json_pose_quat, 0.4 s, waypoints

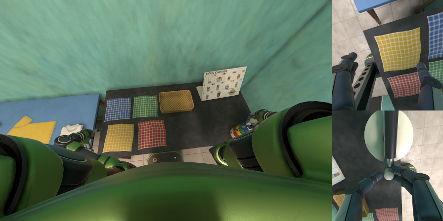R 285 -614 291, 0 0 -100, -100 1 0, 19, tips 0 -19 145, 12 17 147, -12 18 147. L 298 470 229, 0 0 -100, 94 -35 0, 126, tips 0 75 145, 12 -74 147, -12 -74 147. Base. Camera 93 -8 1027, 43 -5 -90, -11 -99 0
{"right": {"position": [0.285, -0.614, 0.291], "rotation": [0.003, 0.702, -0.712, 0.000], "gripper": 0.019, "thumb": [0.000, -0.019, 0.145], "index": [0.012, 0.017, 0.147], "middle": [-0.012, 0.018, 0.147]}, "left": {"position": [0.298, 0.470, 0.229], "rotation": [0.000, 0.820, 0.572, 0.000], "gripper": 0.126, "thumb": [0.000, 0.075, 0.145], "index": [0.012, -0.074, 0.147], "middle": [-0.012, -0.074, 0.147]}, "base": [0.000, 0.000, 0.000]}

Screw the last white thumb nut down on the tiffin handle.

{"right": {"gripper": 0.010, "thumb": [0.000, -0.014, 0.145], "index": [0.012, 0.012, 0.147], "middle": [-0.012, 0.013, 0.147]}}
